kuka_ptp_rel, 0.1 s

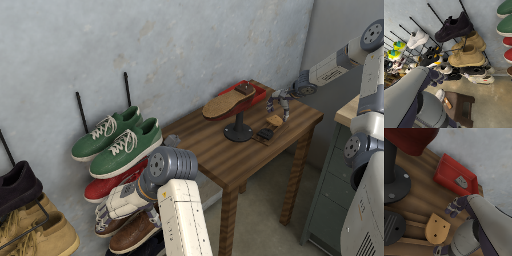R joints 21 126 -81 99 86 -5 53, 228 -739 56, -1 2 -100, 63 -78 -2, 66, tips 15 6 124, 24 87 125, 6 87 126, -10 41 66, -21 39 59. L joints 92 14 -68 84 55 -97 61, 625 5 267, 0 0 -100, -100 0 0, 96, tips 15 12 123, 21 -106 124, 4 -106 125, -13 -107 122, -28 -104 102. Torso joints 597. Base. Camera 424 472 917, 10 -78 -62, -99 -13 -1

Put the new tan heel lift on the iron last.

R: PTP_REL {A1 1.83, A2 -0.92, A3 -1.26, A4 -0.26, A5 -3.73, A6 -0.60, A7 2.71}
R: GRIP(66.6)
L: PTP_REL {A1 -0.12, A2 0.15, A3 0.00, A4 0.16, A5 -0.03, A6 0.08, A7 0.03}
SET_torso({t1 0.9})
